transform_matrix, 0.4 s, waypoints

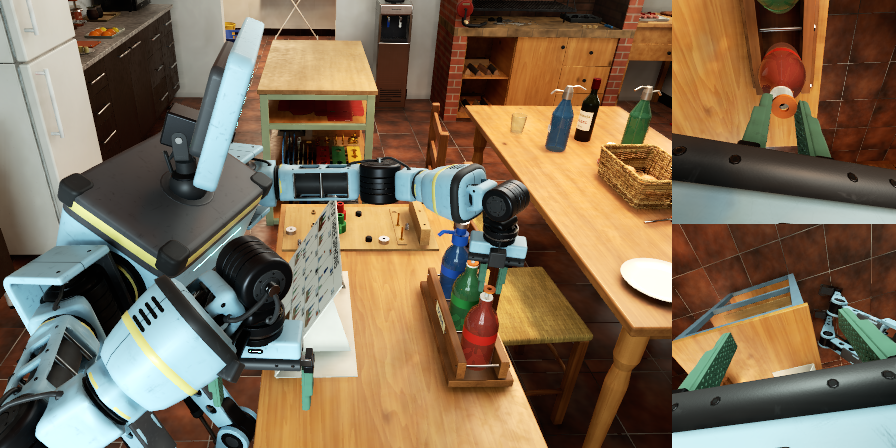R 420 -298 359, 0 -1 -100, -94 -34 0, 110. L 668 255 241, 1 0 -100, 99 15 1, 26. Base. Camera 699 -749 941, -31 80 -50, 93 37 2
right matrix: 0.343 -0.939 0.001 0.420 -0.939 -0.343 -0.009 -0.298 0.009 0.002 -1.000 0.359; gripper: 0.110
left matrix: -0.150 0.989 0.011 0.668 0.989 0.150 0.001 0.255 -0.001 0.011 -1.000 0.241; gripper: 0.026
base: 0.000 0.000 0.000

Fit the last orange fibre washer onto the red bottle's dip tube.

right matrix: 0.343 -0.939 0.001 0.421 -0.939 -0.343 -0.009 -0.298 0.009 0.002 -1.000 0.359
left matrix: -0.150 0.989 0.010 0.667 0.989 0.150 0.000 0.255 -0.002 0.010 -1.000 0.239; gripper: 0.001
